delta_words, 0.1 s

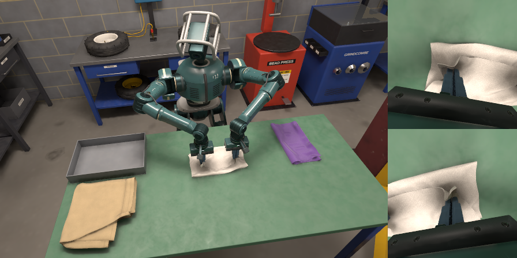R -2 961 777, 1 100 0, -99 1 -13, 2. L 167 961 803, 0 100 0, -99 0 -12, 2. Base. Camera 1823, -3 69 73, 100 5 0

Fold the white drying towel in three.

R right 1 down 5 away 1 close 2 L down 6 near 1 close 2 B500500500
